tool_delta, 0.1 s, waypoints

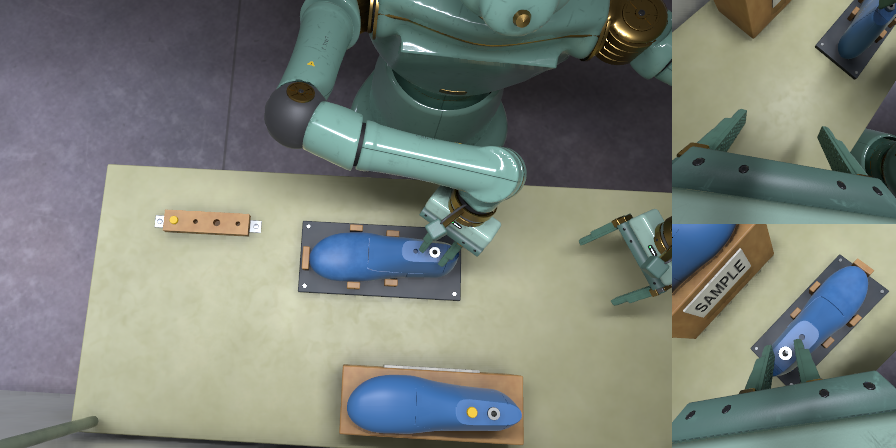R 156 993 163, -28 88 -38, -79 2 61, 28. L 436 996 134, -45 87 -21, -40 1 91, 100. Base. Camera 1114, -1 98 21, 100 1 0

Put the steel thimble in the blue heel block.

R501500499499500500501 L500500500500500501500 B500500500
